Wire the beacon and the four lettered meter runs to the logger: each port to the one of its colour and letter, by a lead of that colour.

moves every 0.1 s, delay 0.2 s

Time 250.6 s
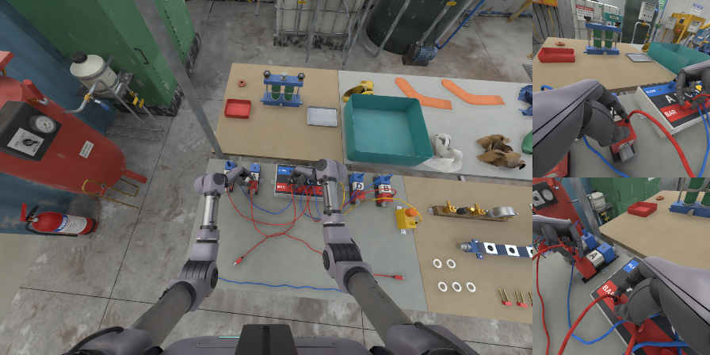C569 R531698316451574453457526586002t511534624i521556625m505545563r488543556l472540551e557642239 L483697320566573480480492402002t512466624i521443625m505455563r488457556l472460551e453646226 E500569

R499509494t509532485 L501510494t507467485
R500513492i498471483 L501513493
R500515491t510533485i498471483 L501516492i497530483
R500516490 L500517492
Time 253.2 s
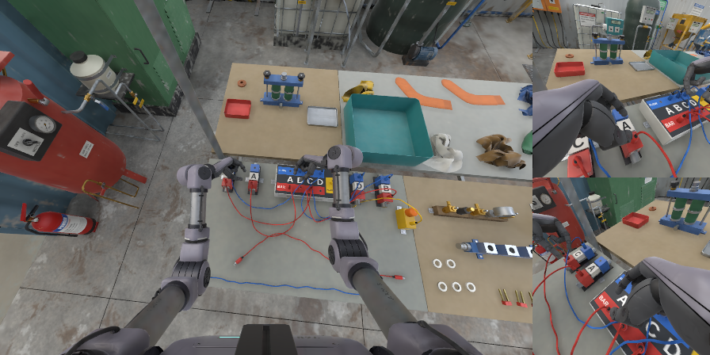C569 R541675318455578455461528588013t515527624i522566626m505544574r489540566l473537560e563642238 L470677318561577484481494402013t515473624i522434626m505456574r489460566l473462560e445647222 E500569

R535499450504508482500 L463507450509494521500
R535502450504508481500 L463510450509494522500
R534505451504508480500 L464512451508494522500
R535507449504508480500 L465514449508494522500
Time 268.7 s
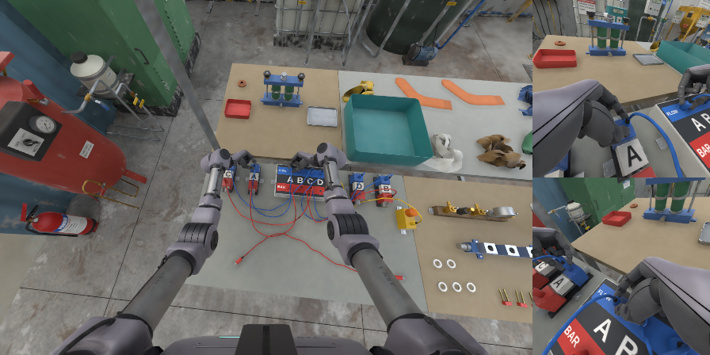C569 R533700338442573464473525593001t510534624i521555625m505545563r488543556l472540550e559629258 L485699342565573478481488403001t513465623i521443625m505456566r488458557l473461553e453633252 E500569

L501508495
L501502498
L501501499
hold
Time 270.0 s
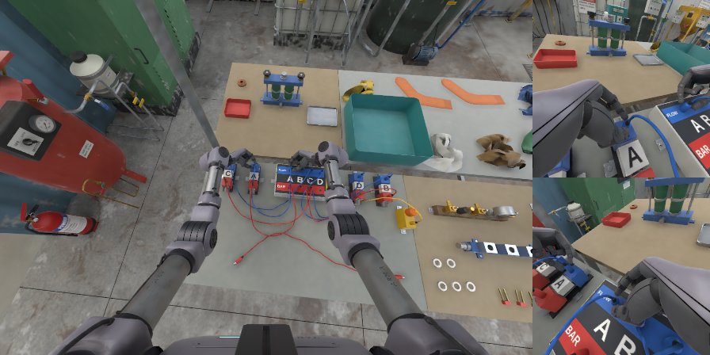C569 R535695340442573464473525593012t515528625i522566626m505543573r489540565l473538558e560629259 L483695343565573478481487403003t512467624i521442624m505456563r488458556l472460551e452633253 E500569

R514460505t499501500 L486461507t502505500i501494500m500500506r500501505
R513462501500500500500i500499500 L486466505i500495500m500499507r500500506l500501505
R518470489501501498500i500499500 L486476497500500500500m500500506r500501506l500501504
R525481476502502494500 L488488487501500500500t501500501m500500505l500501504
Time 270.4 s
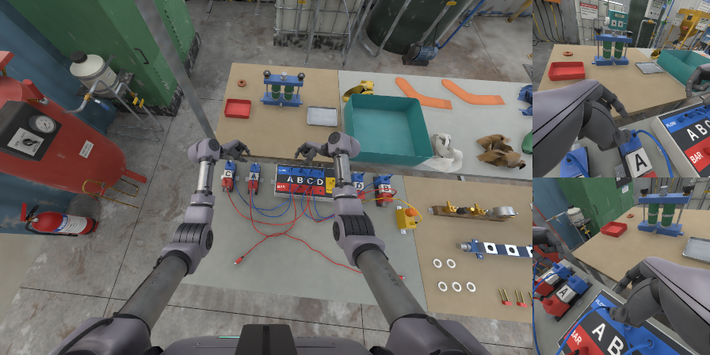C569 R541680342442573464473524593013t515527625i522567626m505543574r489540566l473538559e564630257 L476680346565573478482488402011t514473624i522436625m505456569r488459561l473461555e448634252 E500569

R533489461503503490500 L488497476502500501500r500501503
R537492454504504486500 L486498473503499502500r500501502
R539496451505504484500 L485499471504499502500l500500501
R540499449505505482500 L485501469504499503500
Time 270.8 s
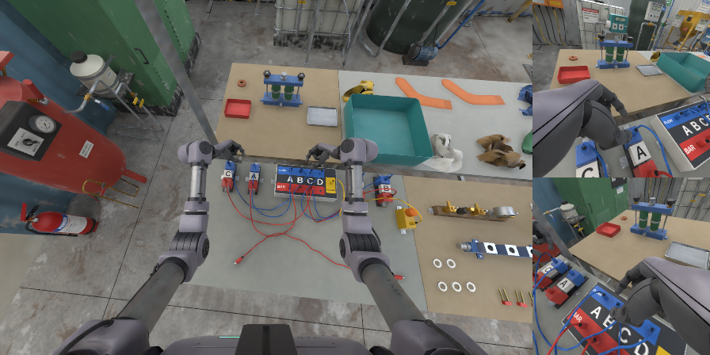C569 R554673329451582471481523595013t515527625i522566626m505543574r489540566l473538559e571640241 L471676338563575481483490402012t515473625i522435625m505456574r489460565l473462559e445639243 E500569

R539503449505505482500 L486503467504498503500
R539505448505505481500 L487503467505498503500
R539508447504505481500 L487503467506498503500
R538510448504505481500 L486504467506499503500
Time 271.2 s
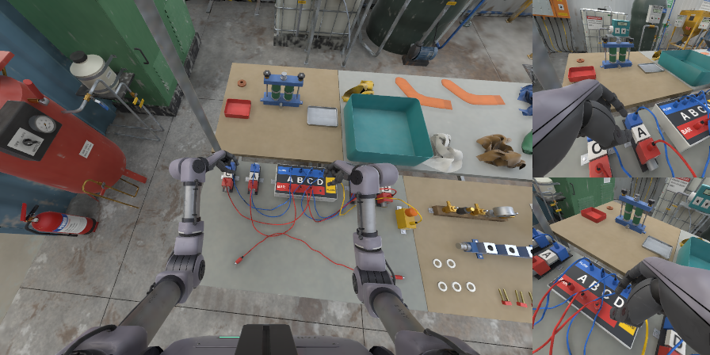C569 R571674309472594481494518598013t515527625i522566626m505543574r489540566l473538559e580645216 L465677325560579488486496401012t515473625i522435625m505456574r489460566l473462560e442646227 E500569

R538511448504505480500 L486505466505499503500
R537513447504504480500 L487506465505498503500
R536514449504504481500 L487506467505498503500
R537515448504505480500 L487506467506498504500
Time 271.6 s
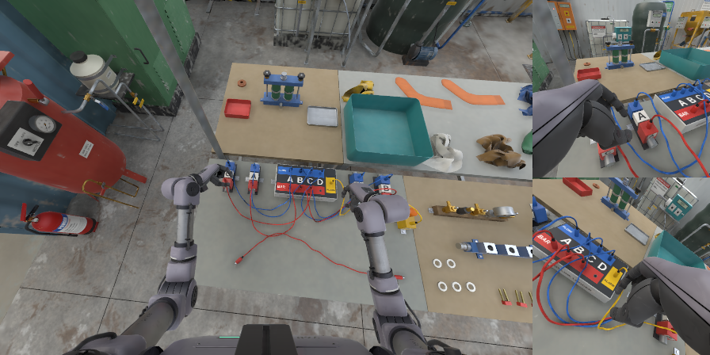C569 R587678288498599488505512599013t515527625i522566626m505543574r489540566l473538559e589642190 L459678312557582496488503401012t515473625i522435625m505456574r489460566l473462560e437648210 E500569

R536517448504505480500 L487507466506498504500
R535517450504504481500 L488507467505498503500
R536518451504504481500 L487508467505498503500
R534518452504505482500 L488509467505498504500
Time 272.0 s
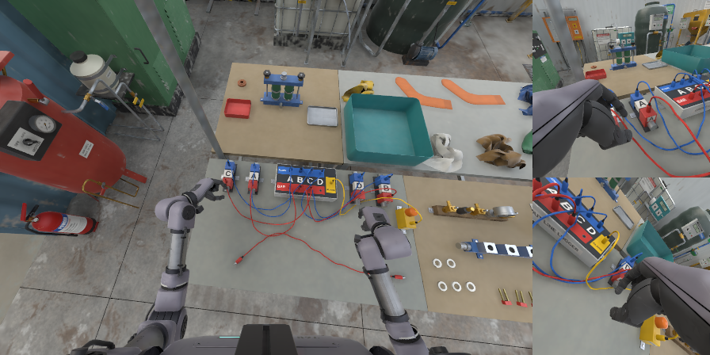C569 R604684267524597493514504599013t515527625i522566626m505543574r489540566l473538559e595631165 L454681298552585504491511401012t515473625i522435625m505456574r489460566l473462560e432647191 E500569

R534519453504505482500 L487509467506498504500
R533519454504504482500 L488509467506498504500
R533519455504503482500 L488510467506498504500
R532519456504503483500 L489510469505498503500
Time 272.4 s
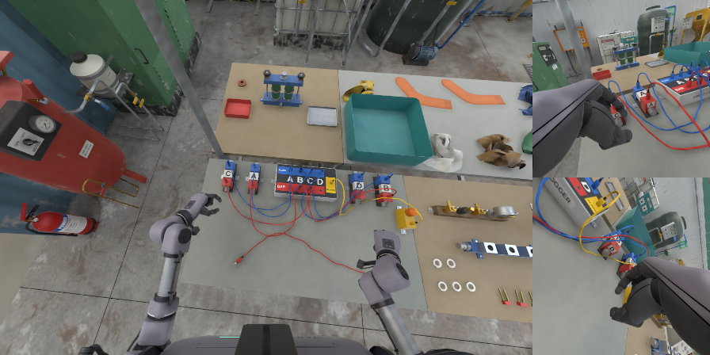C569 R619692248547588496520494598013t515527625i522566626m505543574r489540566l473538559e598618151 L448685285547587513492518402012t515473625i522435625m505456574r489460566l473462560e427642174 E500569

R534520456504504483500 L490509473504498503500
R534521456504504484500 L491508477504498502500
R531521461504503485500 L493507481504499502500
R528521466503502487500 L494507484503499502500
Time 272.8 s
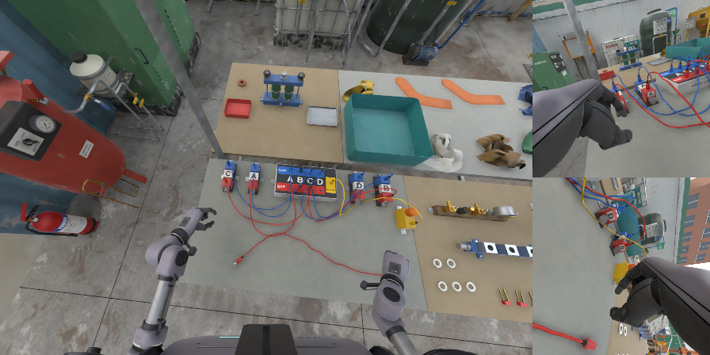C569 R633699229566575498522484596013t515527625i522566626m505543574r489540566l473538559e600612147 L444688274543588520494524403012t515473625i522435625m505456574r489460566l473462560e423635162 E500569

R519518476502502491500 L495505488502499502500
R513516485502501494500 L496504491
R505510494 L498502494501500501500
R502505498 L499502497
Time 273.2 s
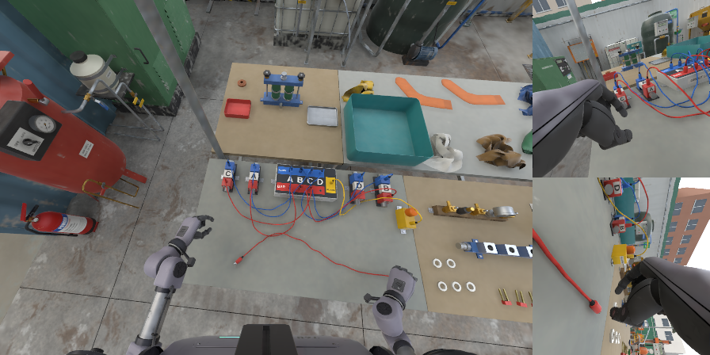C569 R642707218577564499521477595013t515527625i522566626m505543574r489540566l473538559e598615149 L442691268540588523495528404012t515473625i522435625m505456574r489460566l473462560e421631157 E500569

hold
hold
hold
hold
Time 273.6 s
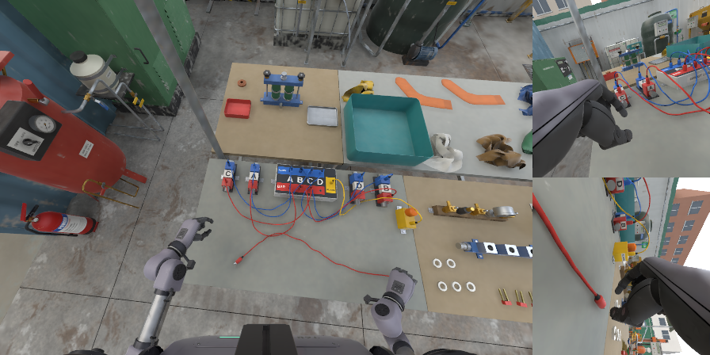C569 R643708218577564499521476595013t515527625i522566626m505543574r489540566l473538559e598616149 L442691267540589524495528404012t515473625i522435625m505456574r489460566l473462560e421631156 E500569

hold
R499507500500501500500
R499514500
R498518500500501499500
R499516500
R500513500
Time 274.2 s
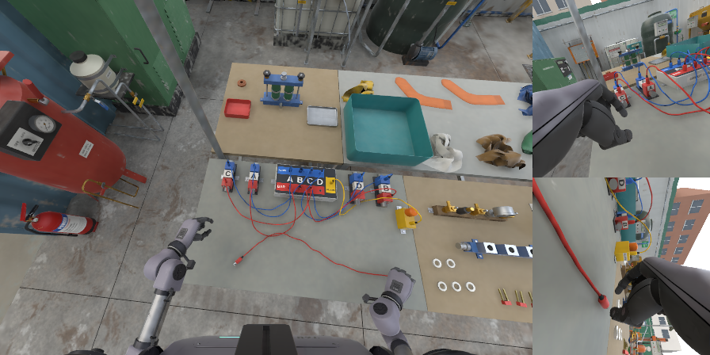C569 R643711218577564498522476595013t515527625i522566626m505543574r489540566l473538559e596620151 L442691268540589524495528404012t515473625i522435625m505456574r489460566l473462560e421631156 E500569

R500509500
hold
hold
Rt503499500
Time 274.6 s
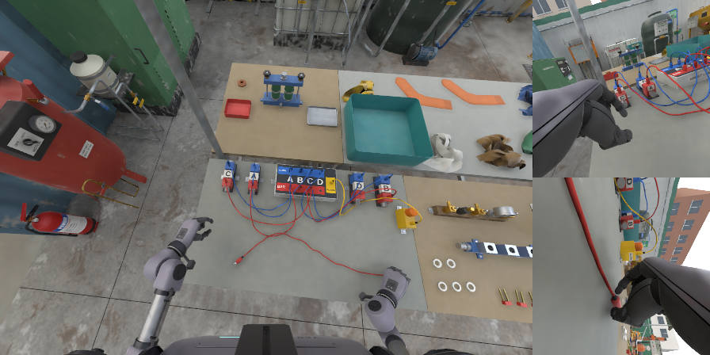C569 R642716218578563498522476595012t513528624i522566626m505543574r489540566l473538559e594623153 L442691268540589524495528404012t515473625i522435625m505456574r489460566l473462560e421631156 E500569

hold
Rt503500501i500498500
Rt502503501i499494500
R501500500t502504501
Rt502505500i499494500
Rt502506500i499494500
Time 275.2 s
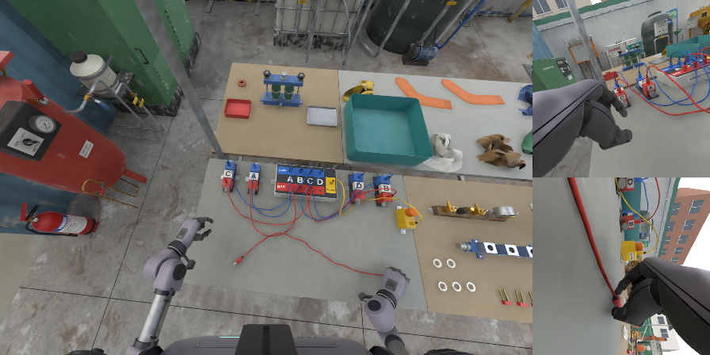C569 R642716218577563498522477595007t513530625i522561626m505543574r489540566l473538559e594622153 L442691267540589524495528404012t515473625i522435625m505456574r489460566l473462560e421631156 E500569

Rt502506500i499494500
R500499500t502505499i499494498
R500497500t503513495i499487494m500500497r500500498l500500498
R500494501500500501500t503519493i498482491r500500497
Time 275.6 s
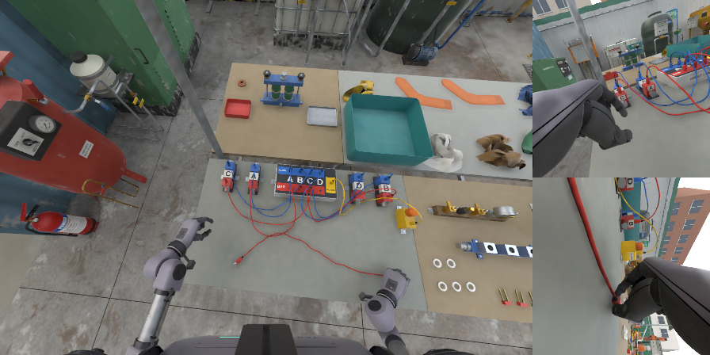C569 R643716218577563498522476595003t513533625i521558626m505543574r489540566l473538559e594622153 L442691268540589524495528404012t515473625i522435625m505456574r489460566l473462560e421631156 E500569

R497486505501501503500t502512496i499489495m500500497l500500497
R494480512503503507500t503509497i499492497m500500497r500500497
R491476524508505514500m500500497r500500497l500500498
R490477535511507520500m500500497l500500498
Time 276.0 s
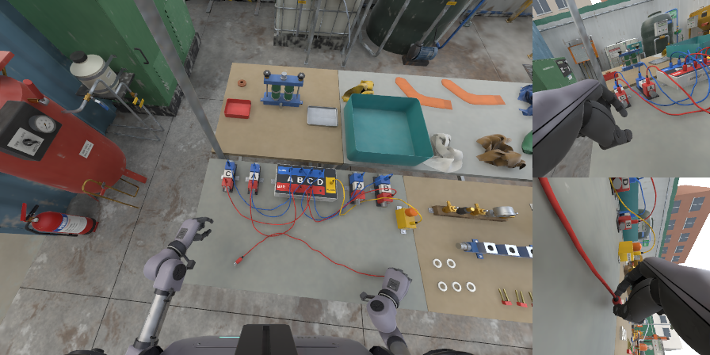C569 R641710221573569498526476593002t512533624i521558625m505543570r489540562l473538556e596619151 L442691267540589524495528404012t515473625i522435625m505456574r489460566l473462560e421631156 E500569

R490479542513509524500m500500497r500500497l500500498
R490483545513510525500
R491485547514510525500m500500497r500501497l500501498
R491486547514510525500
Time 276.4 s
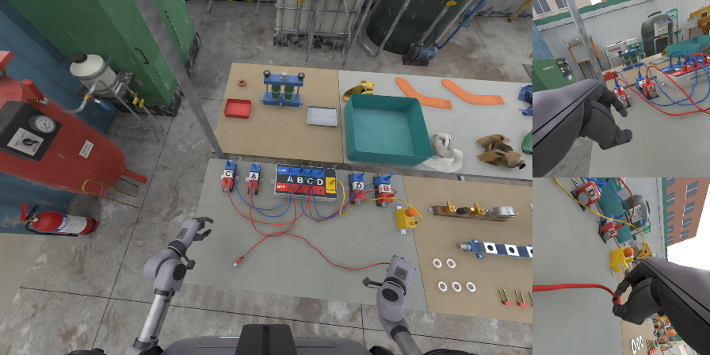C569 R635703238545589504547472584002t513533624i521558625m505543567r489540559l473538554e603615152 L442691268540589524495528404012t515473625i522435625m505456574r489460566l473462560e421631156 E500569

R492487547514510526500m500500497r500501498l500501498
R492489547514510526500t503510497i499490496m500501498r500501498l500501498
R492490548514510526500t503509498i499491497
R491490548513510526500t503510497i499490496m500501499r500501499l500501499
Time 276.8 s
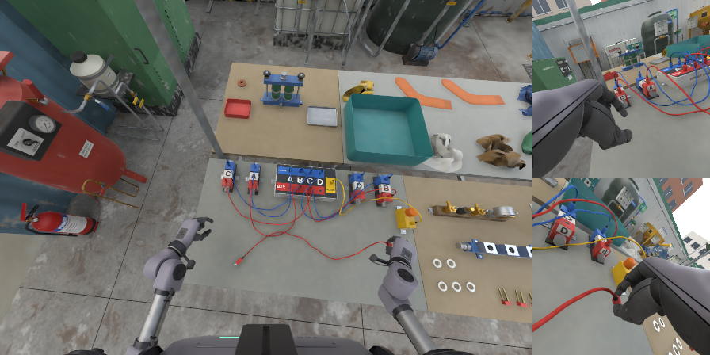C569 R631699256516597517565477572002t513533624i521558625m505544564r488541557l473539552e609617160 L442691267540589524495528404012t515473625i522435625m505456574r489460566l473462560e421631156 E500569

R491491548513510525500r500501500
R490492549513510525500t503511497
R488493551513510526500t503510497i499492497r500501500
R488493552512509525500t503512497i499489496
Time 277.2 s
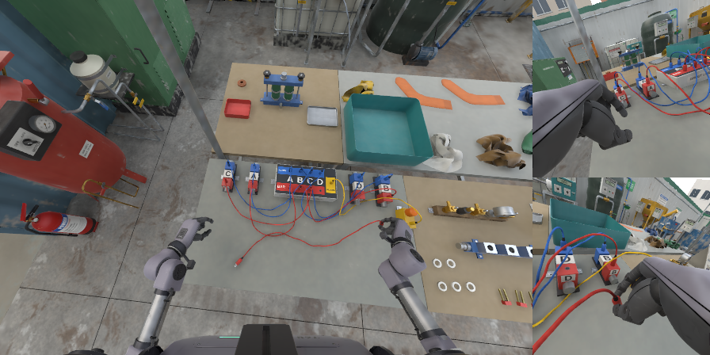C569 R626695277484592535580492559003t513533624i521558625m505545563r488543556l472540551e610622170 L442691267540589524495528404012t515473625i522435625m505456574r489460566l473462560e421631156 E500569

R487495549511508521500t504514496i499487495
R487498543508506517500t504516495i499485494
R488501533505504511500t504517494i498483493
R492501523503502505500t504519493i498481492
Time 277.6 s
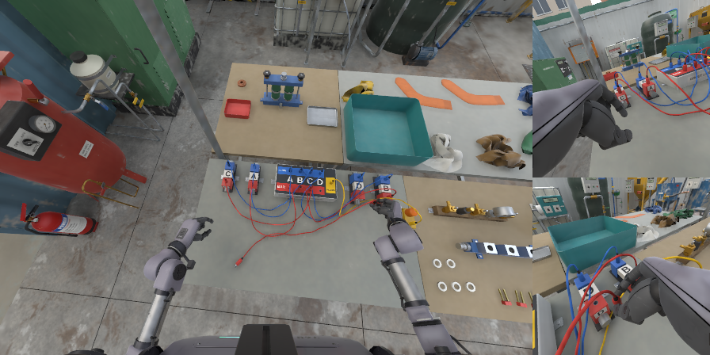C569 R620692297462577551586510550002t513534624i521558625m505545563r488543556l472540551e605632182 L442691268540589524495528404012t515473625i522435625m505456574r489460566l473462560e421631156 E500569

R495501512501501502500t505517494i499483493
R498501505t505510497i499489496
Rt505508498i499491497
hold
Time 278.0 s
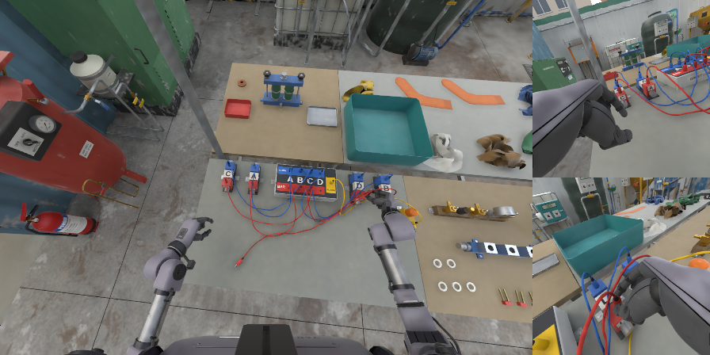C569 R617693304459574553587514548002t512534624i521558625m505545563r488543556l472540551e601636188 L442691268540589524495528404012t515473625i522435625m505456574r489460566l473462560e421631156 E500569

hold
hold
R498502502499500500500
R495504504497500501500
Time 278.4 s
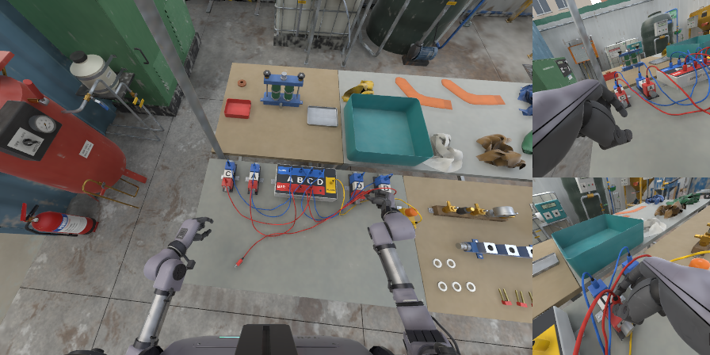C569 R617693304459574553587514548003t514533624i521558626m505545563r488543556l472540551e601636188 L442691268540589524495528404012t515473625i522435625m505456574r489460566l473462560e421631156 E500569

R494505505497500501500
R496504503497500501500
R498504501
R500504500
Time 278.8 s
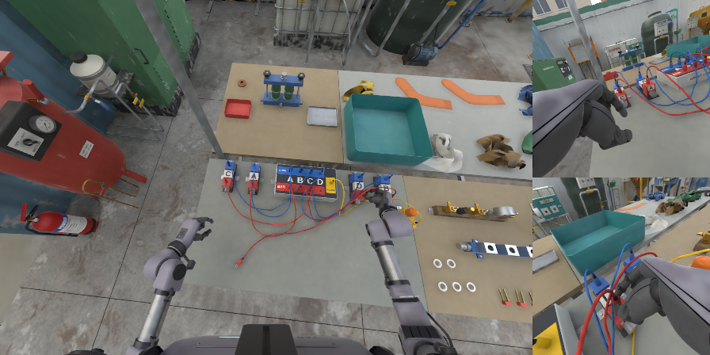C569 R615694305458575551586516547003t514533624i521558626m505545563r488543556l472540551e599637190 L442691268540589524495528404012t515473625i522435625m505456574r489460566l473462560e421631156 E500569

R500505500
R500505500
R500505500
R500505500
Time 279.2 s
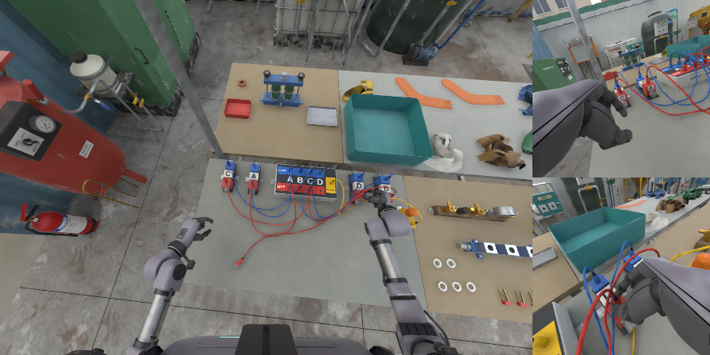C569 R615696305458575550586517547003t514533624i521558626m505545563r488543556l472540551e598638191 L442691268540589524495528404012t515473625i522435625m505456574r489460566l473462560e421631156 E500569

R499506499t501511497i499490496
R499506498t501513496i499488495
R499505498t501515495i499486494
Rt502517495i499485494
